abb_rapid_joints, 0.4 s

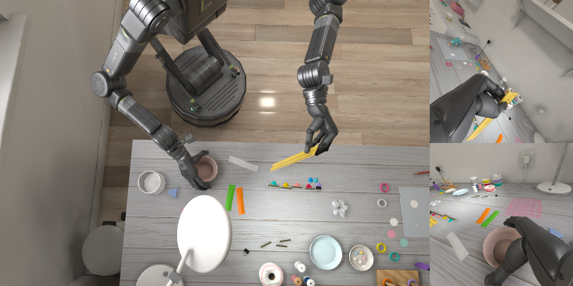R joints -11 45 12 109 42 -42 63, 468 -408 29, 44 51 -74, 76 -65 0, 96, tips 16 -21 117, 21 115 119, 4 115 120, -12 116 117, -28 112 97. L joints 84 8 -77 74 26 -35 138, 658 -171 306, 25 -94 -24, -95 -28 10, 0, tips 15 -40 124, 22 -52 125, 5 -53 125, -12 -52 120, -27 -50 109. Torso joints 243. Camera 563 -466 1056, -15 14 -98, 69 72 0
T_ROB_R: MoveAbsJ [-10.6,45.4,12.0,108.9,41.7,-42.5,63.0], vmax, fine, tool0;
T_ROB_R: g_MoveTo 96.0;
T_ROB_R: Set_thumb [15.5,-20.9,117.4];
T_ROB_R: Set_index [20.7,114.5,118.6];
T_ROB_R: Set_middle [3.6,115.5,120.4];
T_ROB_R: Set_ring [-12.4,115.9,116.6];
T_ROB_R: Set_little [-28.0,112.3,96.6];
T_ROB_L: MoveAbsJ [83.7,7.9,-76.5,74.1,26.0,-35.2,137.8], vmax, fine, tool0;
T_ROB_L: g_MoveTo 0.0;
T_ROB_L: Set_thumb [15.3,-39.5,123.8];
T_ROB_L: Set_index [21.5,-52.2,125.4];
T_ROB_L: Set_middle [4.8,-53.1,124.8];
T_ROB_L: Set_ring [-11.7,-52.2,120.3];
T_ROB_L: Set_little [-27.2,-49.7,109.5];
Set_torso [243.5];

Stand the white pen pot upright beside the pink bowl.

T_ROB_R: MoveAbsJ [-11.7,46.9,14.4,111.3,43.1,-44.6,64.0], vmax, fine, tool0;
T_ROB_R: Set_thumb [15.4,-20.9,117.4];
T_ROB_R: Set_index [20.8,115.3,118.8];
T_ROB_R: Set_middle [3.7,115.1,120.2];
T_ROB_R: Set_ring [-12.3,116.1,116.5];
T_ROB_R: Set_little [-28.1,112.4,96.4];
T_ROB_L: Set_thumb [17.2,-57.6,116.8];
T_ROB_L: Set_index [19.8,-38.3,119.4];
T_ROB_L: Set_middle [4.7,-51.6,123.8];
T_ROB_L: Set_ring [-11.5,-49.5,119.2];
T_ROB_L: Set_little [-27.1,-49.7,109.5];
